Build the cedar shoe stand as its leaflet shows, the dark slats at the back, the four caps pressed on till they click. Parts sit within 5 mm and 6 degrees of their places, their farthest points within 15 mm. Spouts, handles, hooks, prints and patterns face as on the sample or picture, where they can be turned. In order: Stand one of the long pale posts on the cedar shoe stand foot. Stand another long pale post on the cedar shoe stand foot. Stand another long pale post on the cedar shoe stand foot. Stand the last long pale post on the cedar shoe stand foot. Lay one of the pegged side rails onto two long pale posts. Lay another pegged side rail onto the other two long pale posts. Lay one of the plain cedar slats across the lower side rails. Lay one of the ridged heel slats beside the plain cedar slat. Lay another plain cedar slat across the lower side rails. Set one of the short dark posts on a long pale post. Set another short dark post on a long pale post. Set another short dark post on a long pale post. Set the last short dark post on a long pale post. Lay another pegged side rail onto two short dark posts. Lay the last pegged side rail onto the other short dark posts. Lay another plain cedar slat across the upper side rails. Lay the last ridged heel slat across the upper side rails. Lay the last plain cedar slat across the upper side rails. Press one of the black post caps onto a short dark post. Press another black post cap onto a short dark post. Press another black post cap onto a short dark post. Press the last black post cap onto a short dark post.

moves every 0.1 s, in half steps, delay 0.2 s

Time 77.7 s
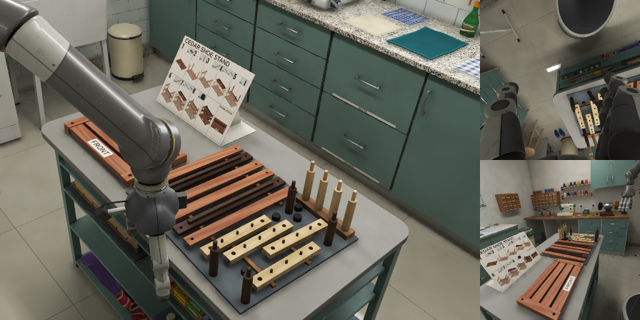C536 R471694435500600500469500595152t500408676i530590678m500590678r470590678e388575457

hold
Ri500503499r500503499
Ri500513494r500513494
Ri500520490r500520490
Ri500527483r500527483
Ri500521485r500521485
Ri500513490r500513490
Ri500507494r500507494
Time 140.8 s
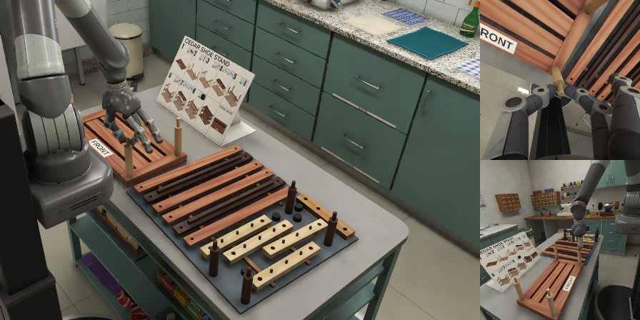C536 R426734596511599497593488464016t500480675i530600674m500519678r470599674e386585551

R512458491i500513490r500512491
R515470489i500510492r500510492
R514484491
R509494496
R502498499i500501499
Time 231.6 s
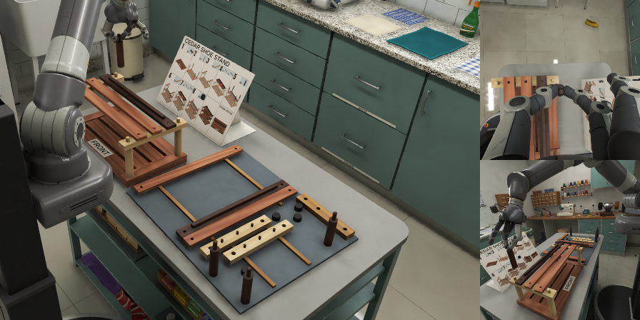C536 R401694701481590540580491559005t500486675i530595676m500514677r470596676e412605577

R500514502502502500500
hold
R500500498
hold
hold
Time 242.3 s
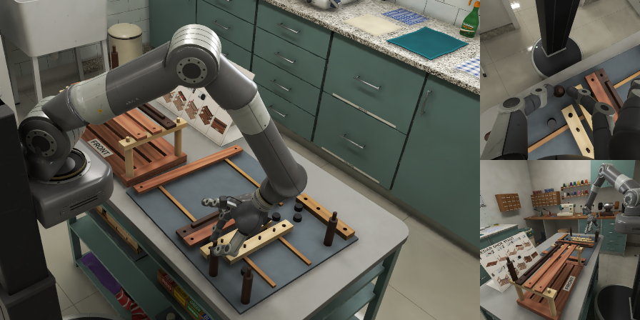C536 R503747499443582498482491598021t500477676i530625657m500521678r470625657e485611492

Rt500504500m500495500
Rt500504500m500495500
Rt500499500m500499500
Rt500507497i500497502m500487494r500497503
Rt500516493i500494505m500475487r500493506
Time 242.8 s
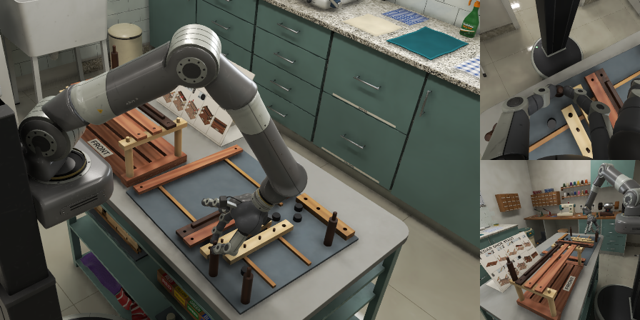C536 R503747499443582498482491598009t500482676i530625657m500515679r470625657e485611492

Rt500523489i500493506m500467481r500493506
R500498500i500492506m500469483r500492506
R500486500i500492506m500468483r500492506
R500466502i500492506r500492506
R495442505i500492505r500492505
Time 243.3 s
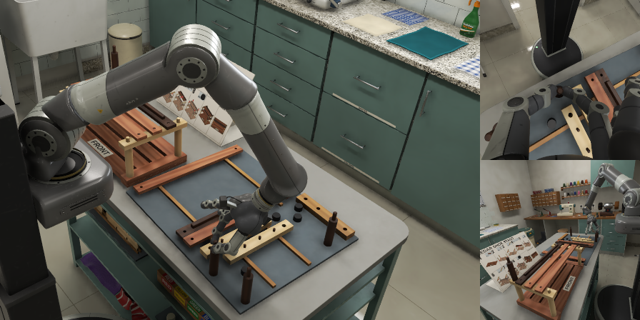C536 R503747499443582498482491598005t500484675i530617663m500512677r470617663e485611492

R492422508i500492505r500492505
R485408519i500492505r500492505
R475404529500502502500i500492505r500492505
R464410541
R457418552500502502500
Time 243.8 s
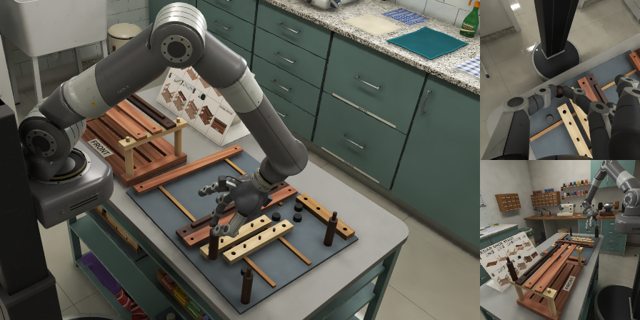C536 R501730501444583498482491598005t500484675i530605672m500512677r470605672e475599494

R449430562500504502500
R443440567
R441450570501504502500
R438460574
R435468577500504502500
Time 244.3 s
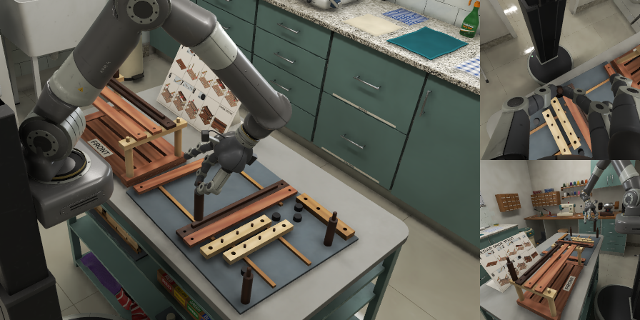C536 R488709516444583499485491598005t500484675i530599675m500512677r470599675e458584500

R434472579500504502500
R434478579501504502500
R432482579501504502500
R432488581
R432492581502504500500
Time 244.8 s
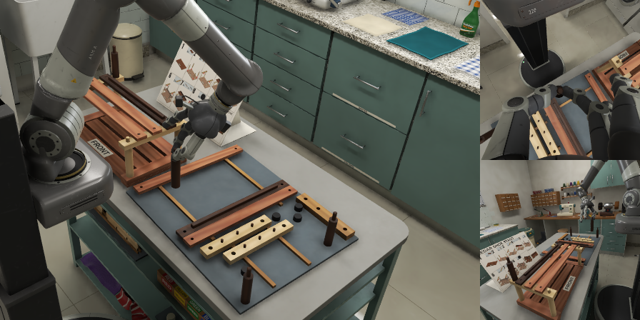C536 R470700538443582500488491599005t500484675i530599675m500512677r470599675e444577506

R432494581502506500500
R432494581
R434494581502504500500
R433494583502504500500
R432494583502504500500
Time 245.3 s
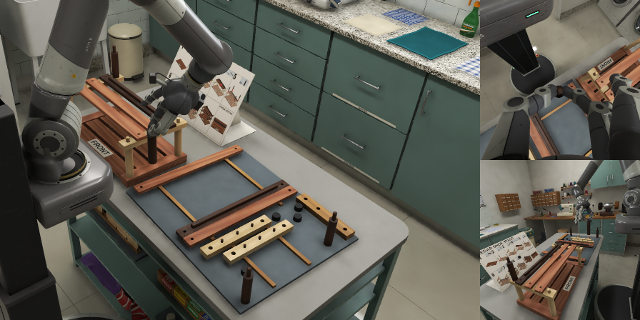C536 R451697560443582502491491599005t500484675i530599675m500512677r470599675e436574511

R432496581502504500500
R434496581502506500500
R433494583
R433494583502504500500
R432496583502504500500
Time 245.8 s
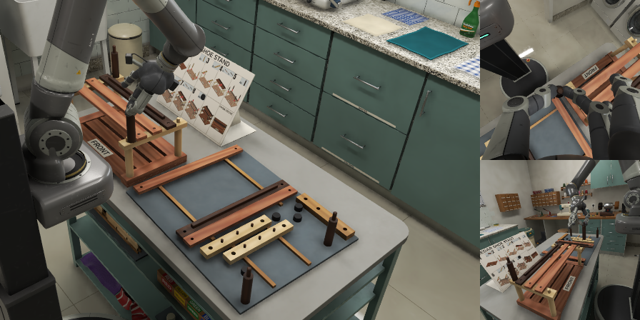C536 R432696583443582504494491599005t500484675i530599675m500512677r470599675e432574518

R432496583502506500500
R433494583
R433494583502504500500
R433496583502504500500
R433496583502506500500
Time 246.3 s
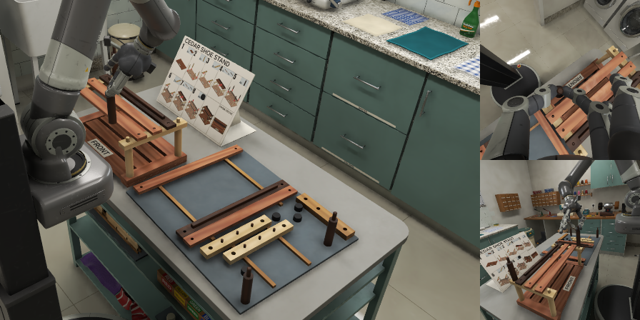C536 R411694608443582505498492600005t500484675i530599675m500512677r470599675e434577530

R433494583
R433494583504504501500
R433496585504506501500
R433496585
R433494583502504500500
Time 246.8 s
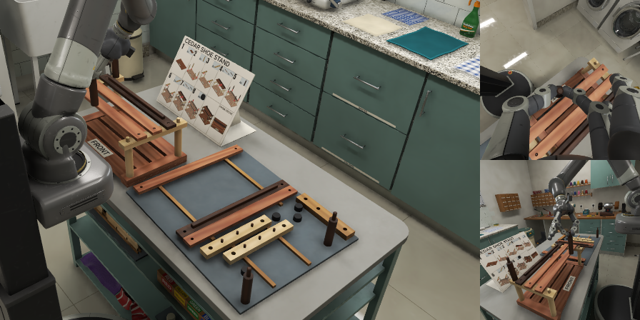C536 R394693628443582507501492600005t500484675i530599675m500512677r470599675e434582541

R433496583502506500500
R433496583
R435498586502504499500
R435502584502506499500
R439512576
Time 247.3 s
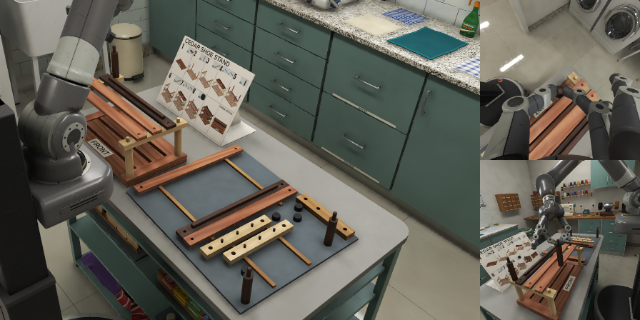C536 R375692651443582509504492600005t500484675i530599675m500512677r470599675e429590558

R450522564502504500500
R472530543
R491532521
R501518506
hold
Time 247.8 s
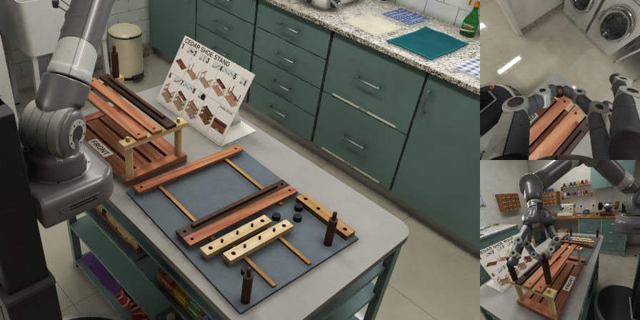C536 R360696669444582510507492599005t500484675i530599675m500512677r470599675e421602573

hold
hold
hold
hold
R502500499
hold
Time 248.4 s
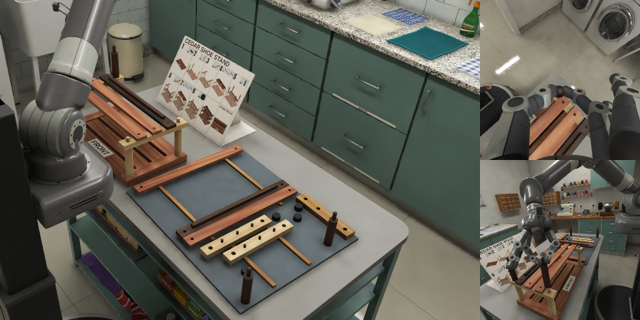C536 R360698670444582511507491599005t500484675i530599675m500512677r470599675e421603574

hold
hold
R500508500
R500516498
R500520498
R500518498
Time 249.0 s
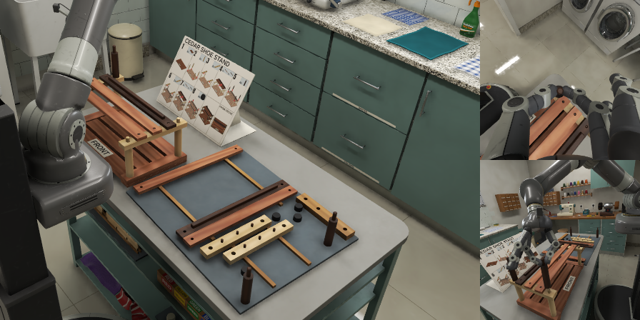C536 R360699670444582512507491599005t500484675i530599675m500512677r470599675e422603574

R500514498
R500512500
R500510500
R500508500
hold
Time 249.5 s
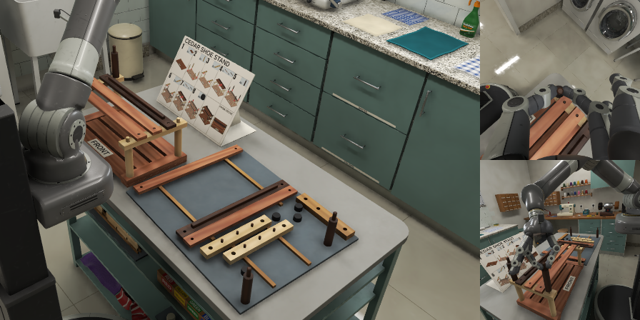C536 R360704670444582511507491599005t500484675i530599675m500512677r470599675e422605575

hold
R500512500
R500520502498500500500
R500528502
R500534502
R500536500
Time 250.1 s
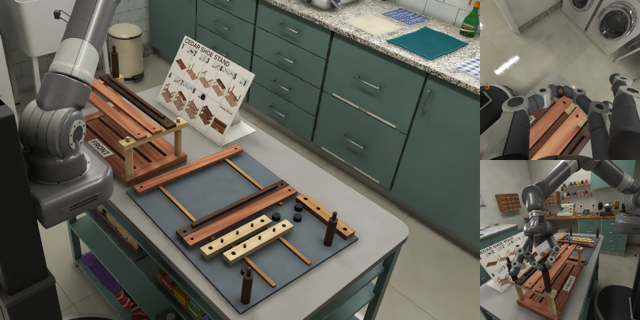C536 R360704670444582512507491599005t500484674i530599675m500512677r470599675e422606576

R502534499
R502534499
R500540500
R500542500
hold
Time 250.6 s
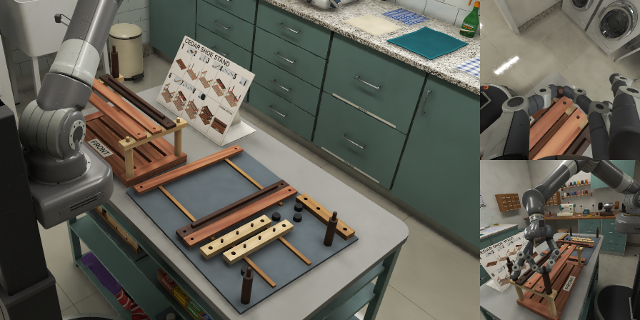C536 R360708670443581512508490599005t500485674i530599675m500513677r470599675e423608577

hold
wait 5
R502520500498500500500t500511495m500481492
R500504500500500500500t500501500m500498500
R500500500t500499500m500501500
R500498500t500498500m500502500
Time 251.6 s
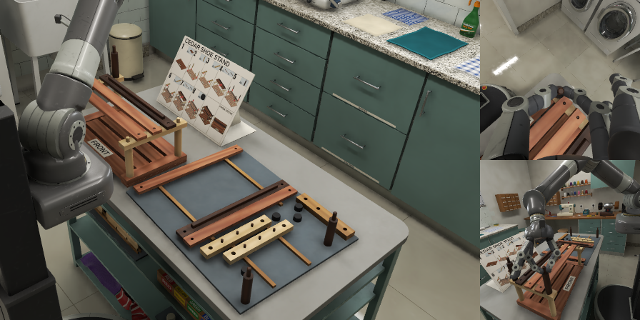C536 R360708670443581513508490599005t500484674i530599675m500513676r470599675e423607577

R500486500t500497500m500503500
R500470500
R503454497t500498499
R512446493500502498500i500502499m500502500r500502499
R540458477501504496500t500498500i500513492m500503500r500513492
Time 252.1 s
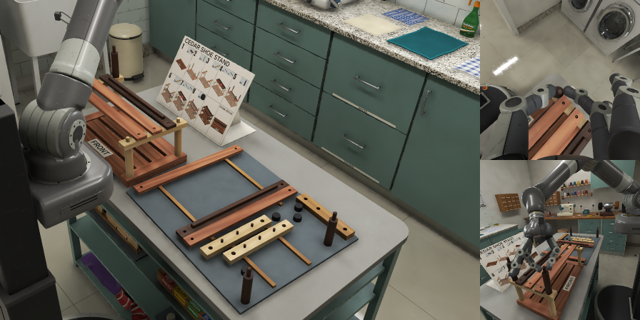C536 R360704670443581513508490599013t500480675i530599675m500517677r470599675e423606575

R567476458499506496500t500497502i500519488m500504501r500515491
R586494450499508494500i500518487r500514491
R590506447499508494500t500498501r500511492
R588514447497508493500i500505496
R588516447497508493500t500499500m500501500r500505496
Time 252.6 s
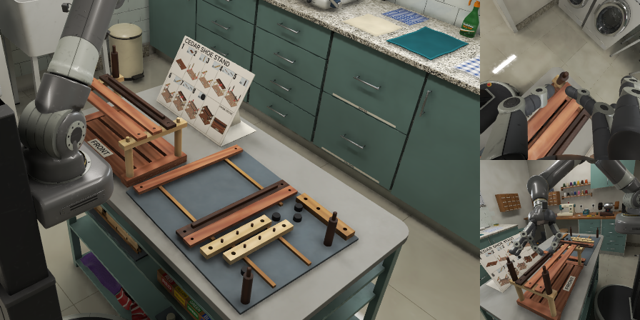C536 R373695662447583516512489599020t500477675i530617664m500521678r470614666e427595564

R588516447497508493500r500505496
R588514447498506491500i500505496r500505496
R588514447498506491500i500504496r500504496
R588516447497508493500
R588516447497508493500
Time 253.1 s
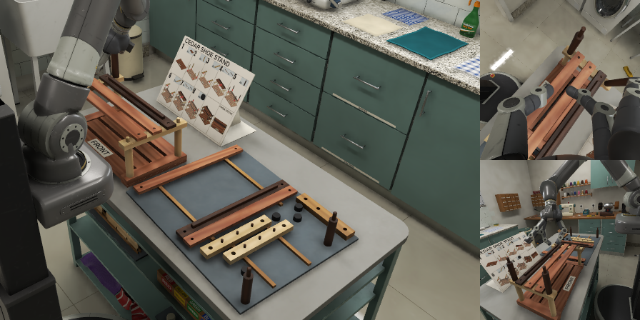C536 R398699647454587519519489597022t500476676i530622660m500522678r470622659e433587551

R590516447497508493500
R588516449497508493500
R588514449497508493500
R588516447496508491500
R588516447496508491500
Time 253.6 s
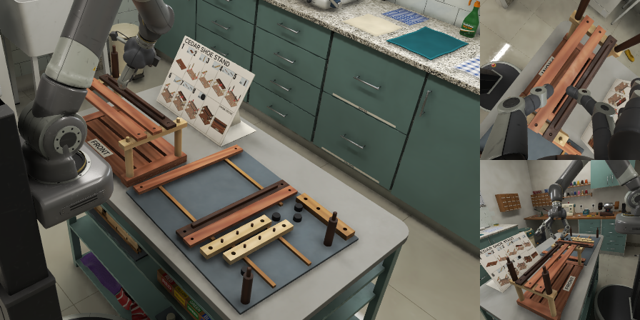C536 R423704632461589522527488596023t500476676i530625657m500522678r470625657e437582540

R588516449497508493500
R590516447497508493500
R590514447497508493500
R588514449497508493500
R588516447496510493500
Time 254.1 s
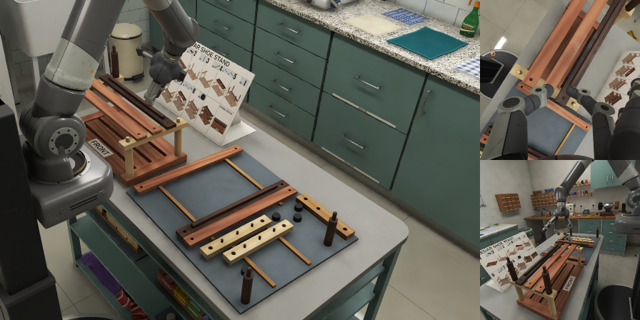C536 R451709616469592523534488593023t500476676i530625657m500522678r470625657e441580531

R588516447496510493500
R588514449497508493500
R588516449497508493500
R588516447496508493500
R590516447496508493500
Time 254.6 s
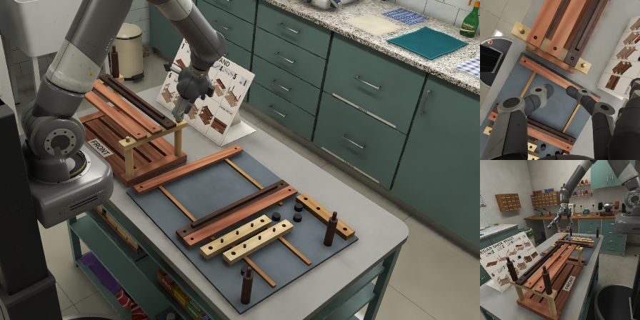C536 R473712603476594523540488591023t500476676i530625657m500522678r470625657e446581528

R588514449496508493500
R588514449496510493500
R588516449498510491500
R588516447498508491500
R588514447496508493500
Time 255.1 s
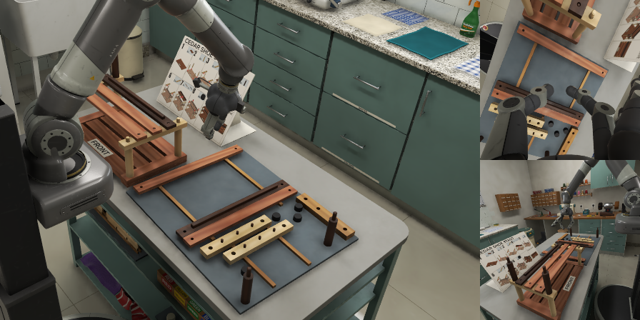C536 R500717587484597521548489587023t500476676i530625657m500522678r470625657e455585524

R588516447496508493500
R587516450496508493500
R588516449496510493500
R588514449497510493500
R590514447497508493500
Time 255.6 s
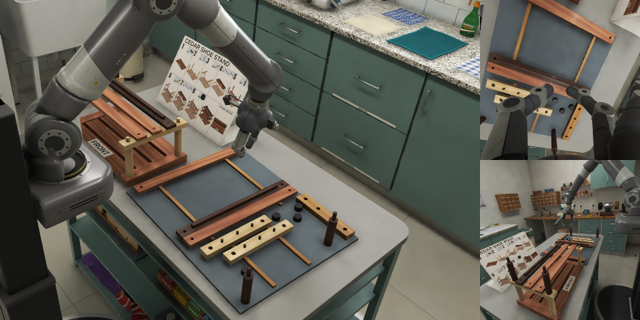C536 R523721573491598519553489584023t500476676i530625657m500522678r470625657e463590522

R590516447496508493500
R588516447496510493500
R587514450496508493500
R588514449496508493500
R588516449496508493500
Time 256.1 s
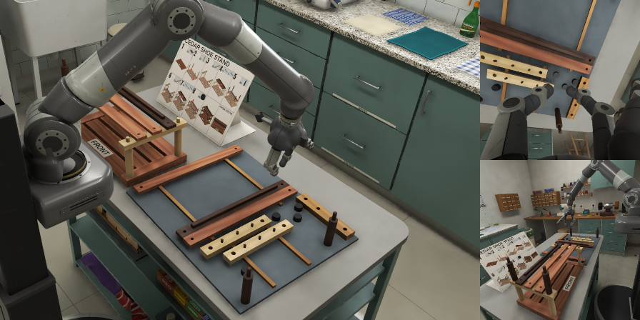C536 R547725558498599516560489579023t500476676i530625657m500522678r470625657e474599520

R588516447496510493500
R588518449495510495500
R586520450495508495500
R578526455496506493500
R566532462497506493500
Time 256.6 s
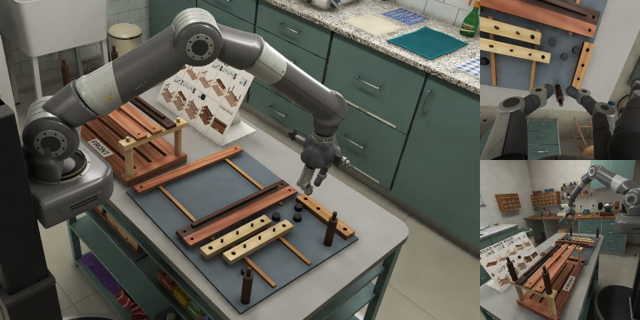C536 R572730543504599511566489575023t500476676i530625657m500522678r470625657e485613517

R543532475497504495500
R521530488499502498500
R507516497
hold
hold
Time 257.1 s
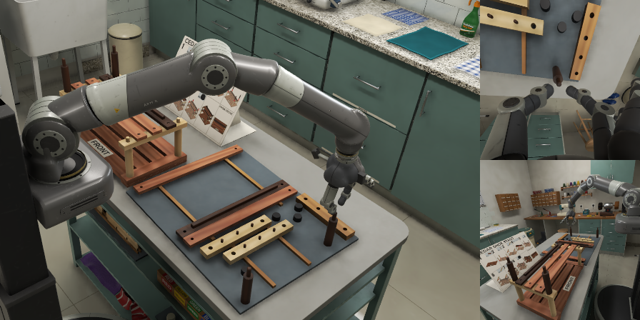C536 R587738534507599508569489572023t500476676i530625657m500522678r470625657e493628516

hold
hold
hold
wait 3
R500510502
R499520504
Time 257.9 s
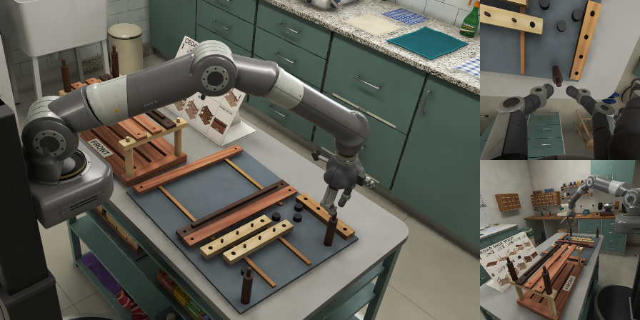C536 R587738534508599508569489572023t500476676i530625657m500522678r470625657e494628515

R500528502
R500532500
R500530500500502500500
R500522500
R500512500
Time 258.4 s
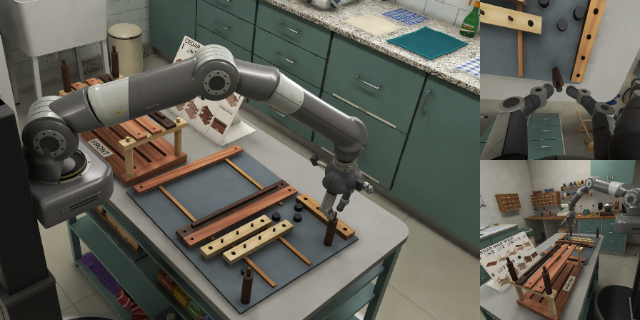C536 R587744535507599508569489572023t500476676i530625657m500522678r470625657e495631516

hold
hold
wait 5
Rt500503500m500497500
Rt500504500m500495500
Rt500504500
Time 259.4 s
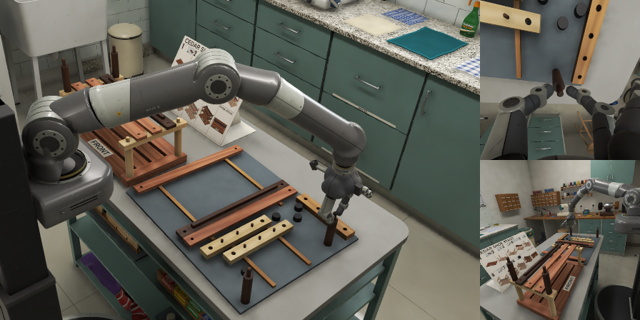C536 R587747535507599508569489571022t500476676i530625657m500521678r470625657e495633516

Rt500504500m500495500
Rt500504500m500495500
Rt500504500m500495500
Rt500504500m500495500
Rt500506498i500498502m500489496r500498502
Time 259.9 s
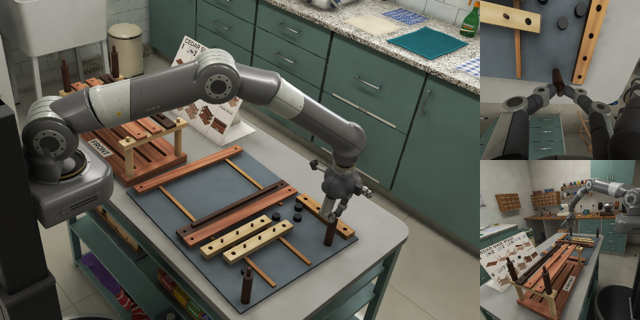C536 R587747535507599508569489571010t500481676i530625657m500515678r470625657e495633516

Rt500514493i500494505m500477488r500494505
Rt500522489i500493506m500466480r500493506
R500498502i500492506m500468481r500492506
R498486501t500522490i500492506m500467482r500492506
R495470503i500492506r500492506
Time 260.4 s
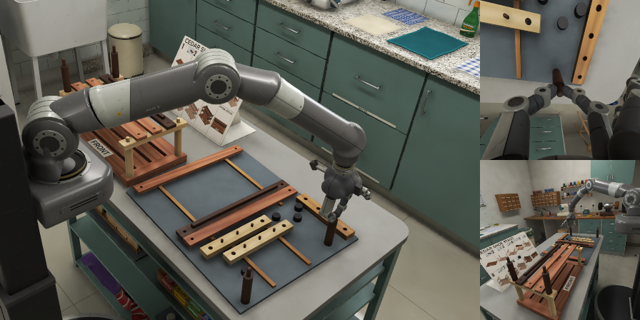C536 R587747535507599508569489571005t500484675i530619662m500512677r470619662e495633516

R477456517500502500500i500492505r500492505
R455450535500504500500i500492505r500492505
R435450551498506500500i500492505r500492505
R423458558498508500500i500492505r500492505
R420464562500508500500i500492504r500492504
